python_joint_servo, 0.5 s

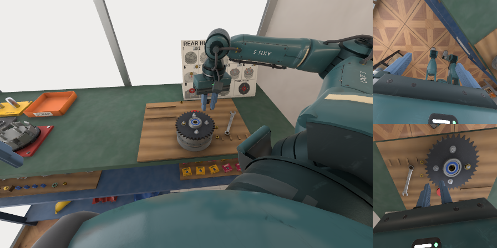R joints 112 81 -108 120 -85 92 63, 360 -360 155, 0 0 -100, 41 91 0, 23. L joints 106 48 -82 116 -71 103 -109, 378 177 261, 0 0 -100, 0 -100 0, 110. Torso joints 406. Base. Head -38 47. Camera 93 -49 484, 54 -42 -73, -61 -79 0
right.servo_j([1.962, 1.419, -1.882, 2.102, -1.480, 1.604, 1.102])
right.gripper.move(0.023)
left.servo_j([1.845, 0.833, -1.423, 2.018, -1.246, 1.800, -1.904])
left.gripper.move(0.110)
torso.move(0.406)
base.move(0.000, 0.000, 0.000)
head.move(-0.662, 0.814)

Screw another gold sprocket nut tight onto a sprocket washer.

right.servo_j([1.836, 1.564, -1.871, 2.058, -1.586, 1.544, -0.119])
left.servo_j([1.844, 0.833, -1.424, 2.017, -1.246, 1.800, -1.905])
head.move(-0.659, 0.813)
